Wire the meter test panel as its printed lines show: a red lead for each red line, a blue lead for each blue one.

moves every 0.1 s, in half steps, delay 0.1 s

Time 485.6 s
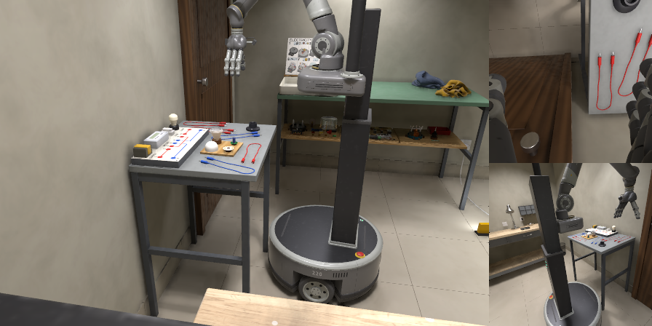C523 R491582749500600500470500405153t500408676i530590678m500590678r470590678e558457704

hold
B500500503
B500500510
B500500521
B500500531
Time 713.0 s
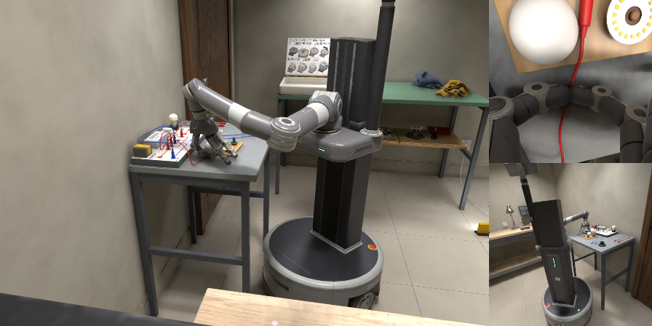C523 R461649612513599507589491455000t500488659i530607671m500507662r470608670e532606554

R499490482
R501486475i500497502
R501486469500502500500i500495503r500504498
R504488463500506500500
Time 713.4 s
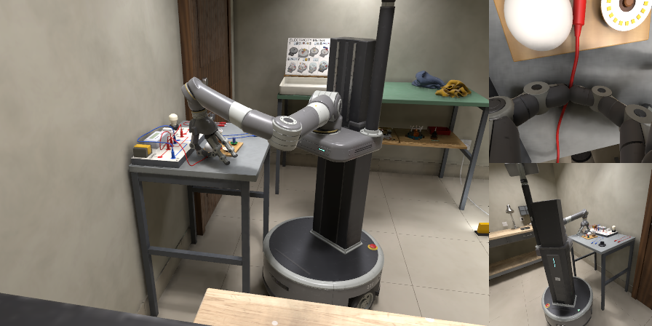C523 R461646607513599507589491455000t500488659i530607671m500507662r470604673e534604553

R508492462500508500500e523484486
R512494461500508500500i500498501r500501499
R517498462499508499500i500498501r500499501
R518504464499510499500i500498501r500497501e524496488
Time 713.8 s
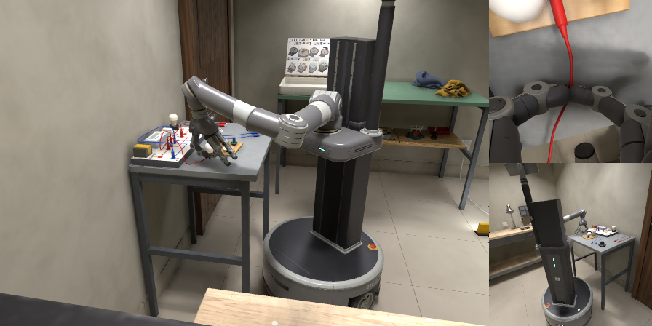C523 R463645598514599506586491450000t500488659i530603673m500507662r470607671e539602550

R518506467500512500500i500498501e530492482
R519508471500512500500i500498501r500498501e529494484
R518508475500510500500i500498501r500495503e522502488
R510506482500506500500i500498501r500494503
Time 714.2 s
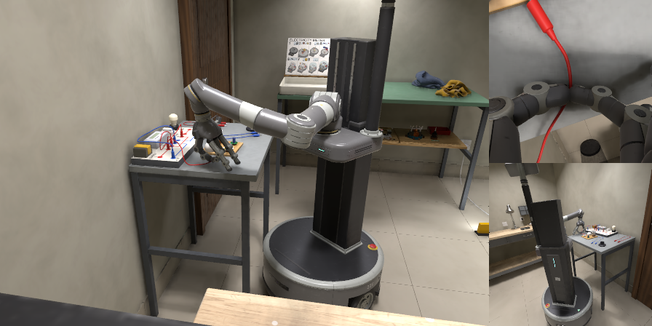C523 R467646592514599505582491443000t500488659i530601674m500507662r470604672e544601547

R507506487499504499500r500496502
Rr500498501
Ri500499500r500498501
hold
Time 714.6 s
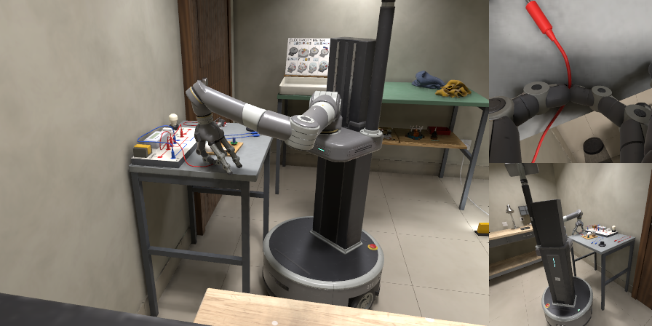C523 R469647589515599504580491440000t500488659i530599675m500507662r470599675e546602546

R500500500i500498500
Ri500497501
R500500500501500501500t500504497i500501500m500493495r500502499
Rt500499498i500513493m500500497r500513493
Rt500493499i500520488m500509498r500517490
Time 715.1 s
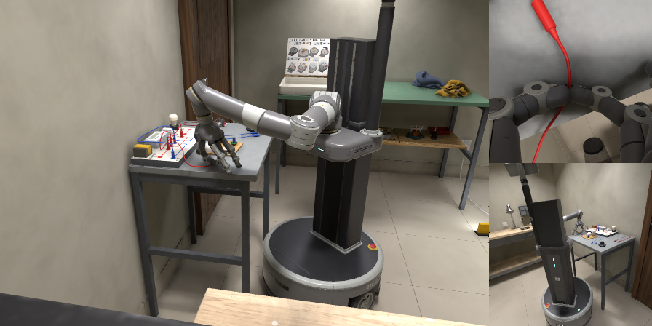C523 R469647589514599505580491440000t500488659i530597675m500507662r470597676e547602546

Rt500491499i500519488m500512499r500522484
Rt500492500i500516489m500511500r500516488
Ri500510492m500505500r500511491
Rt500498500
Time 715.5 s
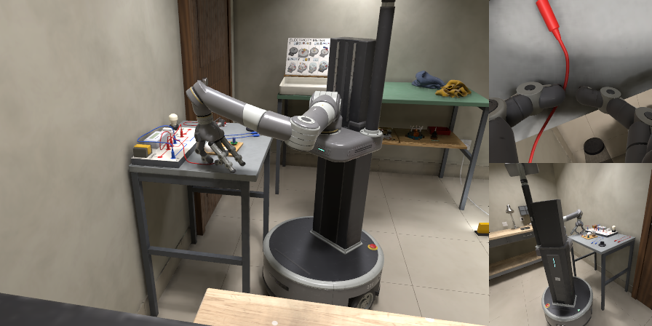C523 R469647589514599505580492440014t500480658i530620662m500518660r470620661e547603546

hold
hold
hold
R500496500
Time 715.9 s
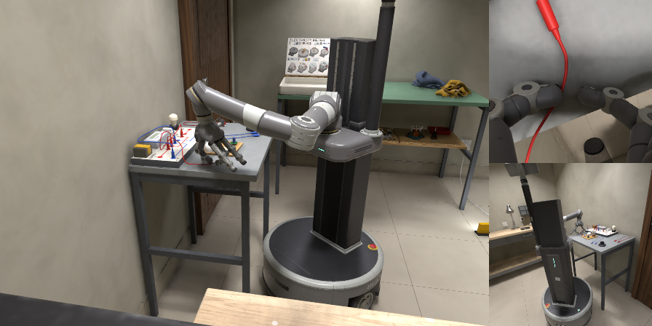C523 R469647589514599505580492440018t500478658i530624657m500519660r470625657e547603546

R500488500
R503476503
R501464507500498500500
R504466518501492499500
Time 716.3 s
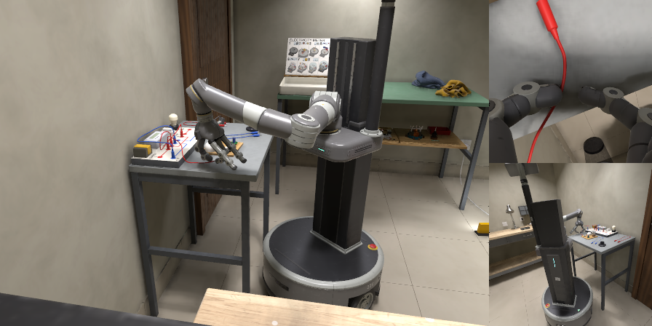C523 R469644589514599505580492440018t500478658i530624657m500519660r470625657e547600546

R507478540504484496500
R510490554506476492500
R514496564507472490500
R513500557506476492500
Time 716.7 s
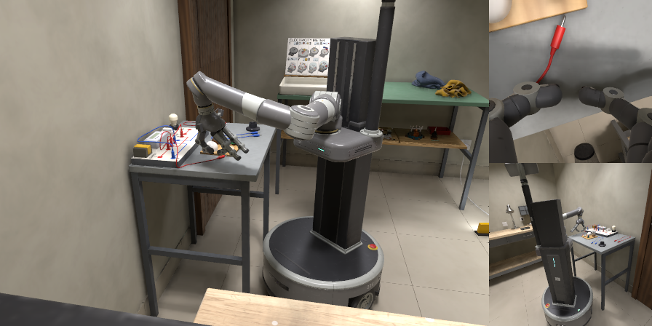C523 R471639597516598509586490450018t500478658i530624657m500519660r470625657e545593547

R509500538504484496500
R505500520503492497500
R501500507
hold
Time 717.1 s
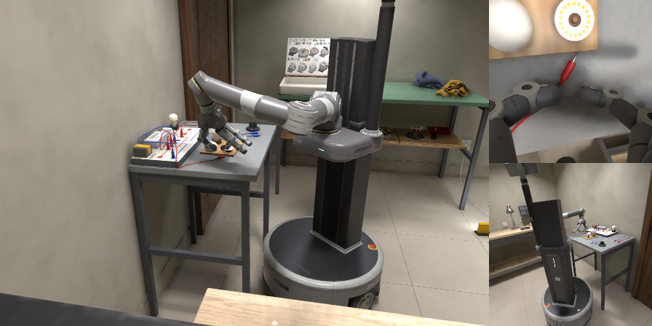C523 R473639606519597514592488462018t500478658i530624657m500519660r470625657e544590548

hold
hold
R500506500501508501500
R499514501503518500500
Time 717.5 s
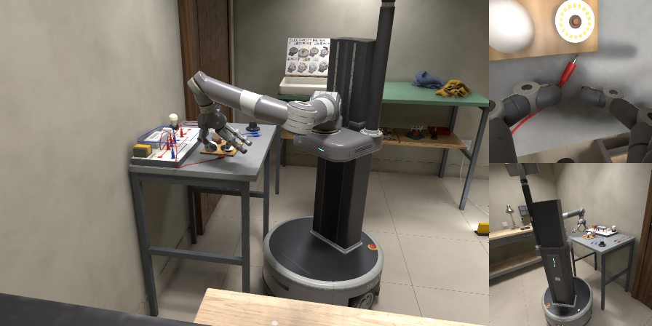C523 R473639606519597514591488461018t500478658i530624657m500519660r470625657e544590548

R497518503503524497500
R497520506503526497500
R498520504501524499500
R499518501503520500500
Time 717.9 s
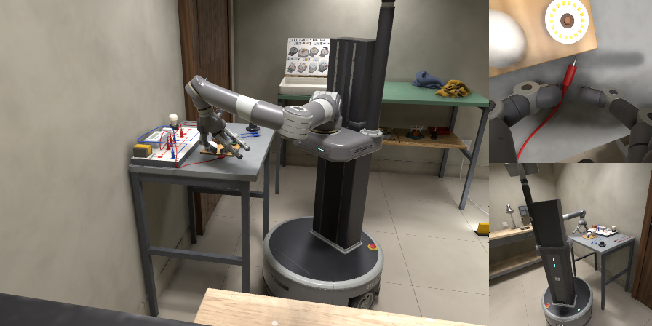C523 R472643607523596513582488445018t500478658i530624657m500519660r470625657e541595549

R499518501
R500520500500502500500
R500518500
R500514500
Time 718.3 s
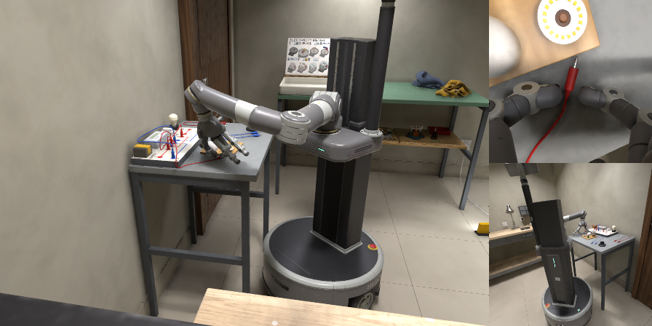C523 R472648607524596512578488439018t500478658i530624657m500519660r470625657e539600550

hold
hold
hold
R501500501t500506500m500495500
hold
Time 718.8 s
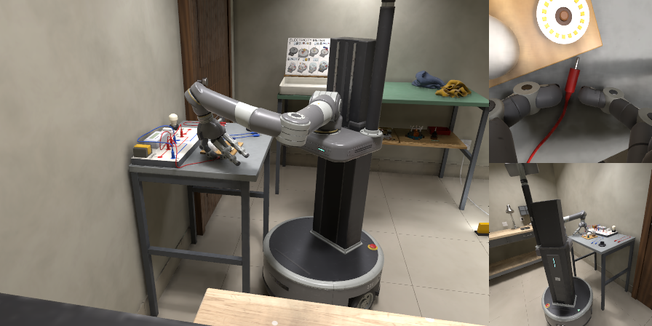C523 R472649607524596512578488439018t500478658i530624657m500519660r470625657e540601550

Rm500495500
Rt500504500m500495500
Rt500503500m500495500
Rt500499500m500499500
